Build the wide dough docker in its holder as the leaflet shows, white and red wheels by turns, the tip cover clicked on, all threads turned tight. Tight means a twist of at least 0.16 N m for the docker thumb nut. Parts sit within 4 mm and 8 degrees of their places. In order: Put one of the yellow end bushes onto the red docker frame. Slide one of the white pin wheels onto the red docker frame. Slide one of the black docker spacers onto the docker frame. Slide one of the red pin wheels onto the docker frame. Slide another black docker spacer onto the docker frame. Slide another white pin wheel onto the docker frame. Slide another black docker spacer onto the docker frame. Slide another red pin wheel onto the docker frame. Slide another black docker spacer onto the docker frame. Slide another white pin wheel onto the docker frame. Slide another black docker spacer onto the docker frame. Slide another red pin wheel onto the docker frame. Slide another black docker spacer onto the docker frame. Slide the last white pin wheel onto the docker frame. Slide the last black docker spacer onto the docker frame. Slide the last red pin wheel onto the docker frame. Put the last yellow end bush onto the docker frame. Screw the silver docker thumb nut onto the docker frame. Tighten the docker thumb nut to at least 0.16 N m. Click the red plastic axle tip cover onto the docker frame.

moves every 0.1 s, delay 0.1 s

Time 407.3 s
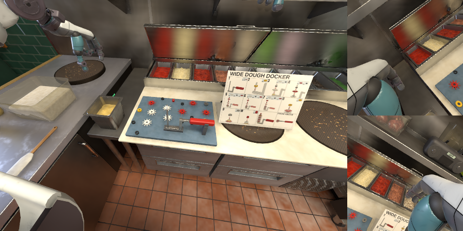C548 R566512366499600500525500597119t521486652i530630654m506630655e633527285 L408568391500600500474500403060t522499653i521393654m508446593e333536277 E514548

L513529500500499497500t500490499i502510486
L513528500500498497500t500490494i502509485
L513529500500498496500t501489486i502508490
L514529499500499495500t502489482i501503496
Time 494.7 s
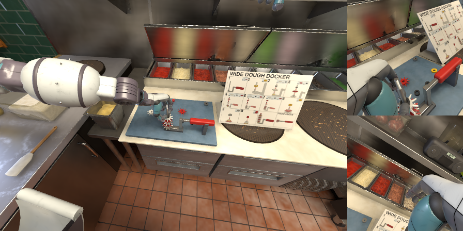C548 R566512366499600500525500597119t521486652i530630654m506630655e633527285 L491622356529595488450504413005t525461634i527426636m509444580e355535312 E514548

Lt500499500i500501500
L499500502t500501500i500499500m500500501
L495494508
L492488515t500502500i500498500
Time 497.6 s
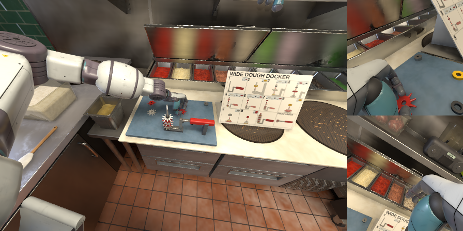C548 R566512366499600500525500597119t521486652i530630654m506630655e633527285 L513647388524596486443503418012t524466634i526421636m509446593e389541339 E514548

Lt500495500i500501500
L500500500t500499500i500501500
L498489498t500498499i501503499m500500499
L496474494t500495497i501506497m500500496
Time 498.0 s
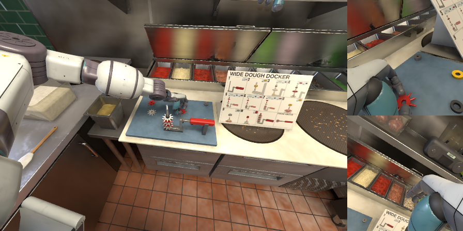C548 R566512366499600500525500597119t521486652i530630654m506630655e633527285 L513647388524596486442502418011t524464634i526420636m509446593e389541339 E514548

L493459488500499499500t500493496i501508496e483475489
L490451482m500500496e479471485
L487449480499498500500t501492497m500500496e476472482
L487450480499498500500m500500496e476474481
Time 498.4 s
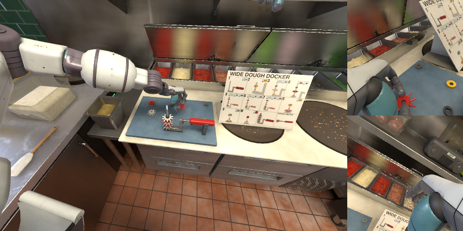C548 R566512366499600500525500597119t521486652i530630654m506630655e633527285 L509629383525596487444503417011t524465633i526420635m509446588e382533334 E514548

L487452481499498499500m500500496e477477480
L487452481498498499500e476478478
L484454478498498500500m500500496e475481476
L481459472499498500500e472487473
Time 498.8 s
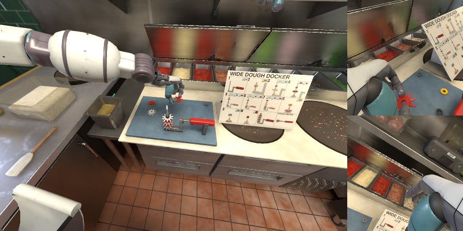C548 R566512366499600500525500597119t521486652i530630654m506630655e633527285 L503608375527595487447503415011t524465633i526420635m509446583e371524325 E514548

L477472463499498500500e469496470
L475484459499498500500m500499498e467503468
L478497464e472508473
L484505473e481509481
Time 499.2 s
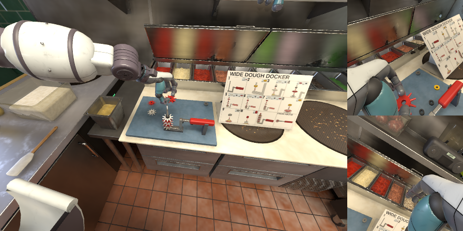C548 R566512366499600500525500597119t521486652i530630654m506630655e633527285 L494598360528595488450504413012t524465633i526421635m509445579e358522314 E514548

L492505486
Lt501493498i501507498
L501502499499500500500t501495499i501504499m500499499
Lt500496499m500499500
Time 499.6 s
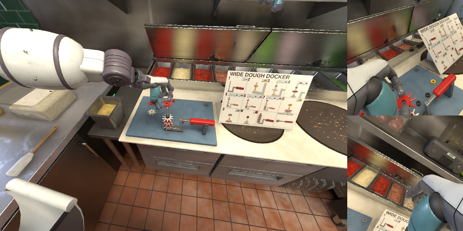C548 R566512366499600500525500597119t521486652i530630654m506630655e633527285 L491599354528595487450503413012t524465634i526421635m509445579e353524308 E514548

L499500500m500500501
hold
Lm500501501
L500502501
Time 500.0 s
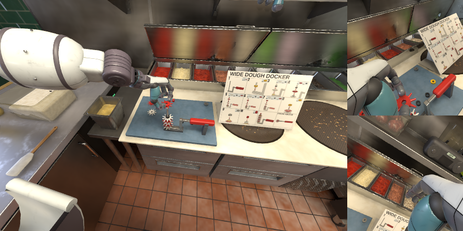C548 R566512366499600500525500597119t521486652i530630654m506630655e633527285 L490599354528595487450503413012t524464634i526421636m509444579e353524308 E514548

L501504503
L501506504
L501507503
L500509501
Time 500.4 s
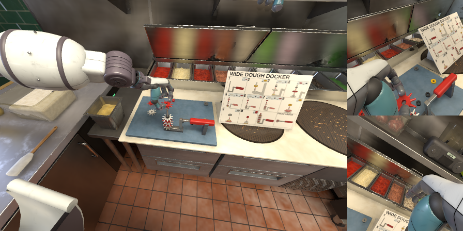C548 R566512366499600500525500597119t521486652i530630654m506630655e633527285 L491601355528595487450503413011t524464634i526421636m509445580e353525308 E514548

L500514499
L500526499
L500536500e505513508
L500537501e505513508
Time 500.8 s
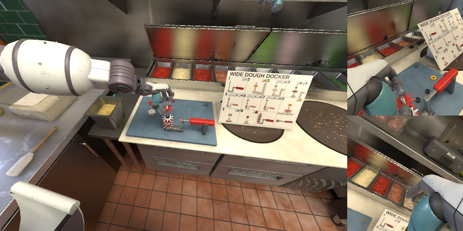C548 R566512366499600500525500597119t521486652i530630654m506630655e633527285 L491607355528595487450503413011t524464634i526421636m509445580e354528310 E514548

L500529501t501496498i500504498m500500501e503510506
L499516500t501495498m500499500e500507502
L499505499m500499499
hold
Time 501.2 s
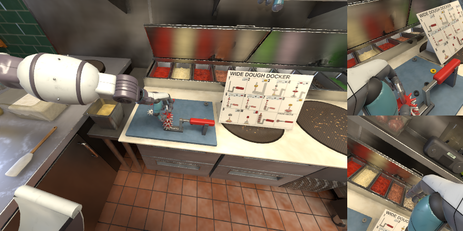C548 R566512366499600500525500597119t521486652i530630654m506630655e633527285 L491619355528595487450503413012t525465634i526421636m509444580e355531312 E514548

hold
L500501500t500496498
L499501502t500499500i500501500
L496493507500503500500t500501500i500499500e497500496
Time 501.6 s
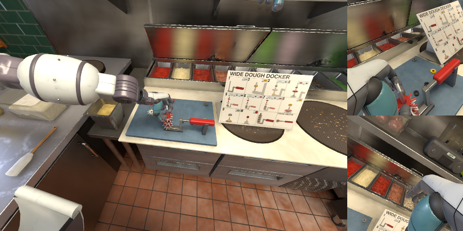C548 R566512366499600500525500597119t521486652i530630654m506630655e633527285 L491619355528595487450503413012t525464634i526420636m509444579e355532313 E514548

L493486512500505500500e494499493
L493487516500508500500t500502500e498496496
L496495518500511500500t500503500i500496500m500501504
L500501519501513500500m500500507e507496507
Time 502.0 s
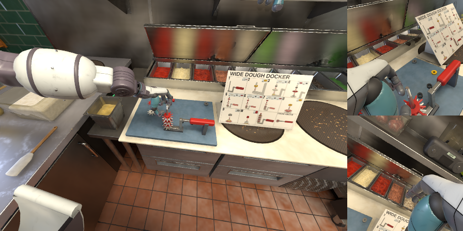C548 R566512366499600500525500597119t521486652i530630654m506630655e633527285 L488616361526595484443503418014t525466634i526419636m509444579e354532311 E514548

L503507518500514500500t499502500m500500507e509504511
L506510517500515499500m500500507
L509512517501517499500m500501506
L511514514501518499500m500501505
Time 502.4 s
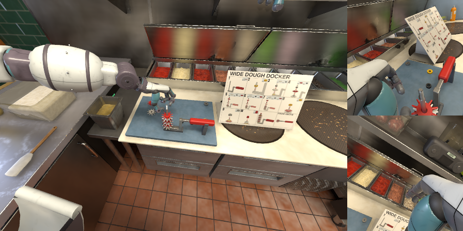C548 R566512366499600500525500597119t521486652i530630654m506630655e633527285 L490618367523595479426503432018t524468634i526416636m509445589e358531315 E514548

L513517511501519500500
L515519507501519500500
L516519505501519499500
L517519502501519499500e522521518
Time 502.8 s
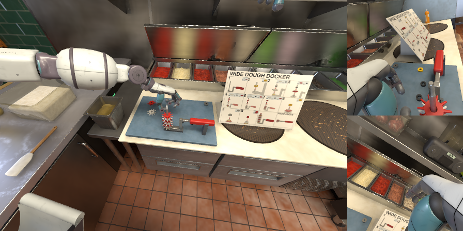C548 R566512366499600500525500597119t521486652i530630654m506630655e633527285 L495626371516595475411504455017t524468634i526416636m509446593e366537324 E514548

L517519499501519500500e524519518
L517518497501519500500e525519518
L517520495501520500500e526520517
L518520495501520500500e528519517
